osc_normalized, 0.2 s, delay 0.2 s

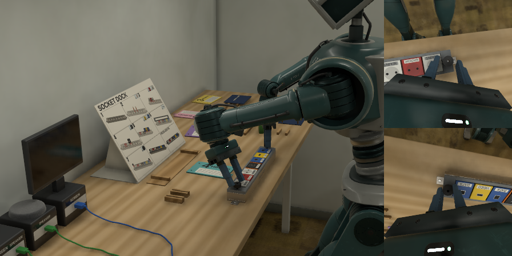R 345 -308 62, -1 -1 -100, -38 93 0, 24. L 352 63 66, -50 20 -84, 36 93 1, 40. Base. Camera -105 1514 757, 36 -87 -32, -93 -38 -2

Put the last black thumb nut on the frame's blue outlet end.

[0.000, 0.000, 0.000, 0.000, 0.000, 0.000, 1.00, -0.002, 0.000, 0.062, 0.036, -0.044, 0.068, 0.28, 0.000, 0.000, 0.000]
